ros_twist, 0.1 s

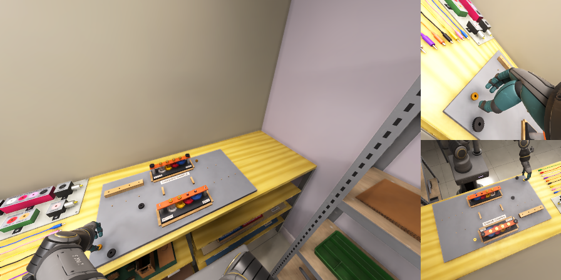R 375 389 66, 0 -1 -100, 100 2 0, 29, tips 12 19 105, 20 60 106, 5 60 105. Base. Camera 20 123 625, 76 -35 -55, -42 -91 0

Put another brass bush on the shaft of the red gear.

twist: {linear: {x: -0.002, y: 0.004, z: -0.005}, angular: {x: 0.00, y: 0.00, z: 0.00}}
gripper: {position: 0.029}
thumb: {thumb_x: 0.000, thumb_y: 0.000, thumb_z: 0.000}
index: {index_x: 0.000, index_y: 0.000, index_z: 0.000}
middle: {middle_x: 0.000, middle_y: 0.000, middle_z: 0.000}
cmd_vel: {linear: {x: 0.000, y: 0.000}, angular: {z: 0.00}}
